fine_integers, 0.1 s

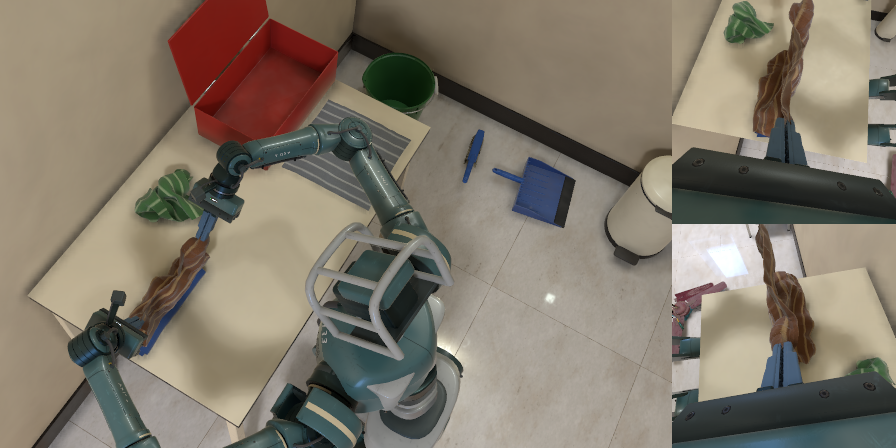R 493 -26 212, 6 60 -80, 100 2 9, 2. L 489 228 216, 8 -57 -82, -100 0 -10, 2. Base. Camera -71 557 1758, 18 -44 -88, -87 -50 7
49259,-2619,21163,-18318,-19257,-7036,210,48904,22757,21561,18794,-19331,6896,189,0,0,0

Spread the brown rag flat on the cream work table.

47278,-2705,19073,-18411,-19438,-7022,448,46922,22849,19480,18978,-19646,6807,1,3,-16,-6
